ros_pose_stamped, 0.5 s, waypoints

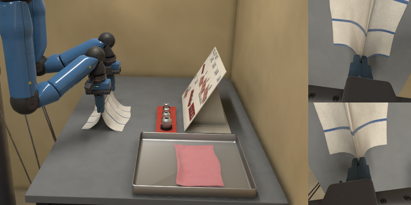R 325 -21 97, 6 5 -100, 98 -21 5, 3. L 379 236 97, 8 1 -100, -97 21 -8, 3. Base. Camera 331 -1535 711, 13 92 -36, 99 -13 1
right_pose: {position: {x: 0.3251, y: -0.0207, z: 0.0971}, orientation: {x: 0.778, y: 0.627, z: 0.040, w: 0.000}}
right_gripper: {position: 0.0027}
left_pose: {position: {x: 0.3794, y: 0.2363, z: 0.0972}, orientation: {x: -0.627, y: 0.778, z: -0.024, w: 0.034}}
left_gripper: {position: 0.0027}
base: {forward: 0.0000, left: 0.0000, turn_left: 0.000}

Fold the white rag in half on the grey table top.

right_pose: {position: {x: 0.2924, y: -0.0163, z: 0.1635}, orientation: {x: 0.772, y: 0.623, z: 0.127, w: -0.010}}
right_gripper: {position: 0.0053}
left_pose: {position: {x: 0.3465, y: 0.2432, z: 0.1637}, orientation: {x: -0.622, y: 0.774, z: -0.067, w: 0.103}}
left_gripper: {position: 0.0047}
base: {forward: -0.0001, left: 0.0000, turn_left: 0.000}
